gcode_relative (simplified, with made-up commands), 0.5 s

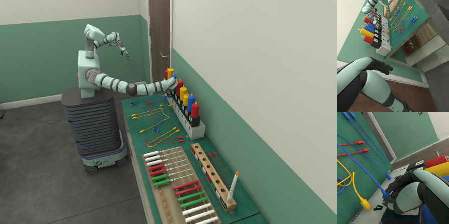R 626 -357 134, 21 1 -98, -8 100 0, 7, tips 14 31 104, 20 50 105, 6 50 105. L 378 331 239, 18 8 -98, -43 90 0, 81, tips 13 10 103, 18 -89 104, 3 -90 105. Base. Camera 164 -1746 1076, 25 76 -60, 95 -31 0

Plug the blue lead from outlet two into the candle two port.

T1 G91 G1 X3.4 Y-0.4 Z-0.6 A0.1 B-0.6 C2.4 S0.0
T1 M100 (thumb) 3.2 18.1 -14.3
T1 M100 (index) -2.4 -10.7 -6.4
T1 M100 (middle) -0.6 -9.9 -6.7
